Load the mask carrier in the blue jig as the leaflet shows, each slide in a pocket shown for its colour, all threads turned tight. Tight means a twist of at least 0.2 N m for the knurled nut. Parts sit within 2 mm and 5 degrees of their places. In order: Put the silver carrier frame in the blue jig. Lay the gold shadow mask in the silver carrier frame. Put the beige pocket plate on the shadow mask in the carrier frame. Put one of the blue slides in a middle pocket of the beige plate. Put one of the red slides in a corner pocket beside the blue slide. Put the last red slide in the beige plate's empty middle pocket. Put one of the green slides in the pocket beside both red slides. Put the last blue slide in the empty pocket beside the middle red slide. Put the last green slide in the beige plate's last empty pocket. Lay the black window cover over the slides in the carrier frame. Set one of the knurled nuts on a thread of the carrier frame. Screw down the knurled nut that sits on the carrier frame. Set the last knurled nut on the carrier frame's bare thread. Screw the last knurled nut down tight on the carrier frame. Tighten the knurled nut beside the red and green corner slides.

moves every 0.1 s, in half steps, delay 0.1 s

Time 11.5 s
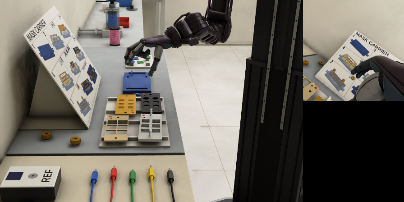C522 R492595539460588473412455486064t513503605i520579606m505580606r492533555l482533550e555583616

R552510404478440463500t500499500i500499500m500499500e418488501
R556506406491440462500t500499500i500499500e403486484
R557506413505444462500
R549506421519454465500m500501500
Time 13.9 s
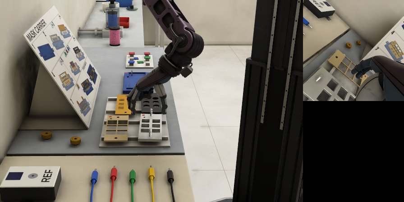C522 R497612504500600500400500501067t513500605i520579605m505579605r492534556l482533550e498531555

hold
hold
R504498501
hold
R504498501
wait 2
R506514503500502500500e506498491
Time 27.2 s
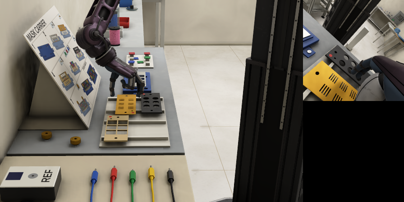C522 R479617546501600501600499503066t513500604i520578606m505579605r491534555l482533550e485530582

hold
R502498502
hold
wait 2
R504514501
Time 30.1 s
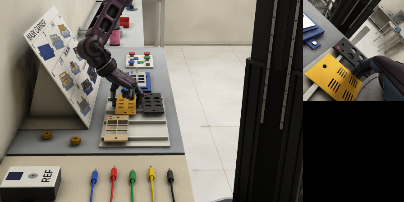C522 R479625547500600500600500502057t513505604i520575605m505574605r491534554l482533549e489537579

R503460505500508500500
R504458513500518500500t500503500m500498500
R504466521500532500500i500499500m500498500
R506478525500540500500t500505500i500496500m500495500r500500502l500500502
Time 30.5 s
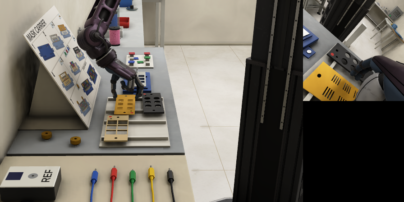C522 R479618548500600500600500494053t513507604i520574606m505573605r491534554l482533549e485531584

R507490518500530498500t500505500m500495500
R505496507t500505500i500496500m500495500l500500501
R502498498500502500500t500504500i500495500m500495500
Rt500504500m500495500
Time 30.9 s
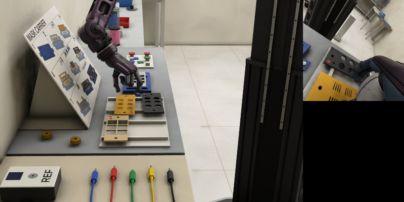C522 R480616551501600500597499477043t513512604i520569606m505567605r491534555l482533550e482527593

R502500500i500495500m500495500
R502498500t499504500i500495500m500495500
Ri500494500m500495500
Rt500504500i500494500m500495500
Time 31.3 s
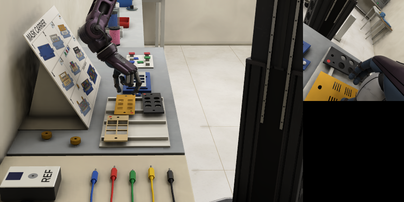C522 R480616551501600500597499477033t513516604i520563606m505561605r491534555l482533550e482527593

Rt500504500i500494500m500495500
Rt500504500i500494500m500495500
Rt500504500i500494500m500495500
Rt500504500i500494500m500495500
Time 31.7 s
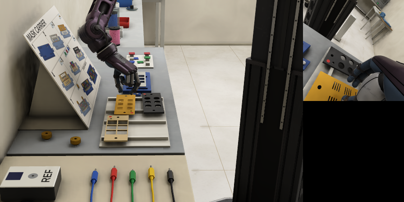C522 R480616551501600500597499477022t513521604i520556606m505555605r491534555l482533550e482527593

Rt500504500i500494500m500495500
Rt500504500i500494500m500495500
Rt500504500i500494500m500494500
Rt500505500i500494500m500494500
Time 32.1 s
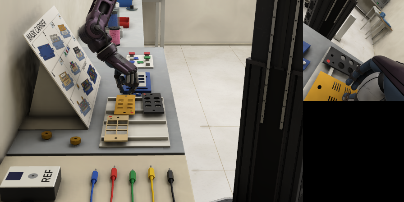C522 R480616551501600500597499477011t513525605i520549606m505549606r491534555l482533550e482527593

Rt500505500i500494500m500494500
Rt500505500
Rt500498500i500502500m500506500
R501502496500492500500t500485500i500518500m500520499
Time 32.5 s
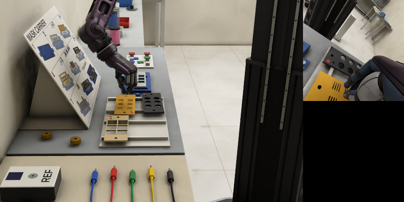C522 R480616551501600500597499477000t513531605i520543606m505543606r491534555l482533550e482527593

R500504490500484500500t500473500i500532500m500531500
R501506484500476500500t500473499i500531499m500526500
R500508480500472502500t500482500i499521499m500519500
R499508482500474502500
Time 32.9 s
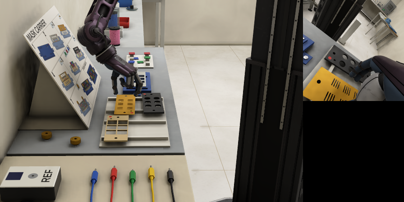C522 R480617549501600500599499489055t513505605i520574606m505573606r491534555l482533550e483528589

R498506487500480502500t500497500
R501502494i500501500
hold
hold
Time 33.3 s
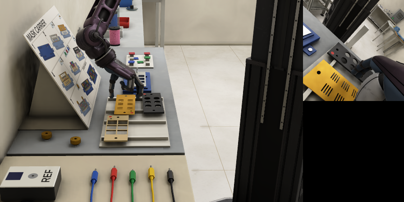C522 R479618547500600500600500501066t513500605i520579606m505579606r491534555l482533550e485531583

hold
R502510500
R500522500
R502526500
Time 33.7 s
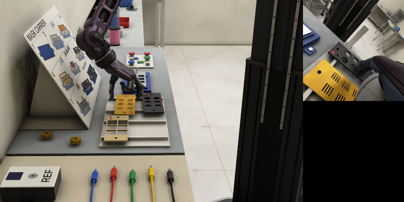C522 R479620547500600500600500501066t513500605i520579606m505579606r491534555l482533550e485531582

R502522500
R502520500
R502516500
R504510501
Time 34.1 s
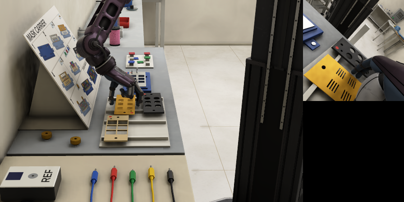C522 R479625547500600500600500501066t513500605i520579606m505579606r491534555l482533550e488536580

hold
hold
R502498500
Rt500504500i500496500m500495500
hold
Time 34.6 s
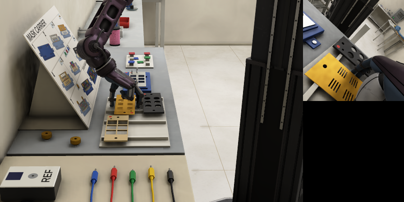C522 R479625547500600500600500501066t513500605i520579606m505579606r491534555l482533550e489538579

Rt500504500i500496500
Rt500504500i500496500m500495500
Rt500504500i500496500m500495500
Rt500501500i500496500m500500499
Ri500501500m500499500
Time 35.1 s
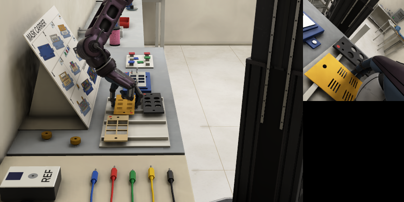C522 R479625547500600500600500501056t513504605i520574606m505573606r491534555l482533550e489538579

Rt500503500i500501500r500500499l500500499
Rm500498500r500500498
Ri500499500l500500498
Rr500500498
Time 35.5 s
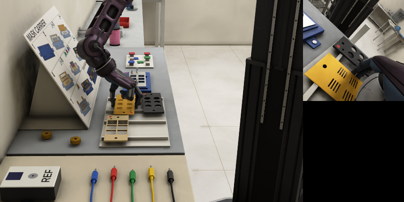C522 R479625547500600500600500501056t513505605i520574605m505573606r491534555l482533549e489538579

Rl501501499
Rm500498500
hold
R502496500
R502492500
R502488500
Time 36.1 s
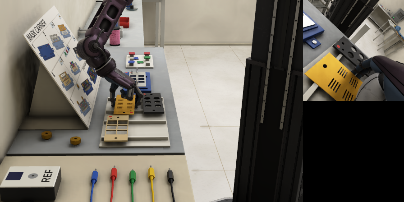C522 R479625547500600500600500501056t513505605i520574605m505573606r491534553l482533548e489538579

R502486498
R502484498
R504482501
R504480503
